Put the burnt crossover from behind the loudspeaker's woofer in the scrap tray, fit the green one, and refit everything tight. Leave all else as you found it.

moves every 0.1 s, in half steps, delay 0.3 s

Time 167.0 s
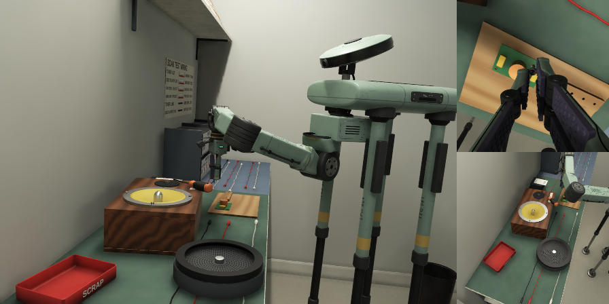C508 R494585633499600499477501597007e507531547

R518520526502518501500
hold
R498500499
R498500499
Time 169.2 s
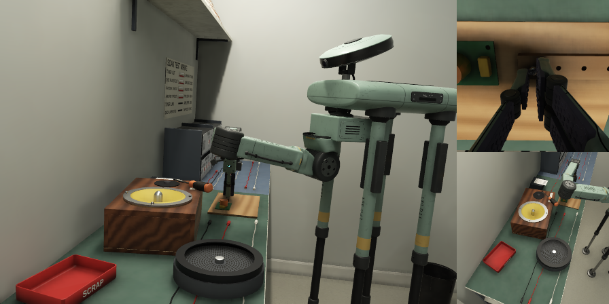C508 R505603647499600499510501600007e500538557

hold
hold
R499476502e501498498
R495450497500506500500
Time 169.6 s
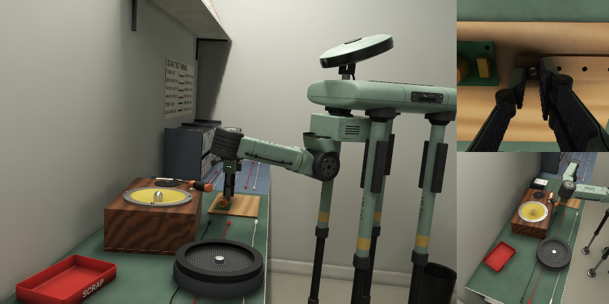C508 R505603647499600499510501600016e500538557

R475428470500532500500
R452418441500564500500
R433424418501588498500
R425436409499600498500
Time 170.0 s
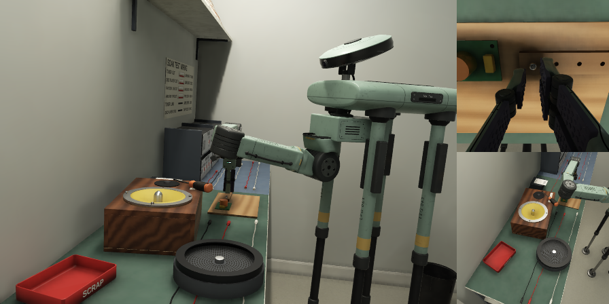C508 R504596647499600500513500599015e501537557

R422444404498606499500e529526437
R422446404499606502500e523532452
R420452404499606502500e521528460
R420460404498606499500
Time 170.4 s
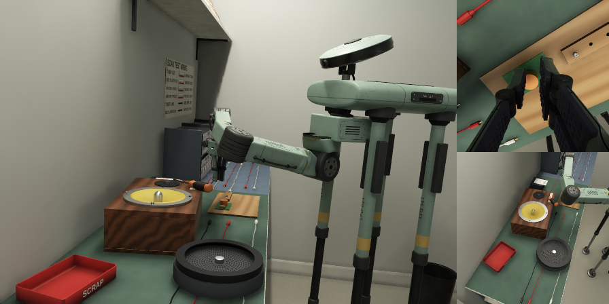C508 R488580628500600500575500566015e508538541

R422466404498606499500e525496467
R423468409498602501500e526480472
R425468409498602501500e524466480
R426470412499600502500e521468485
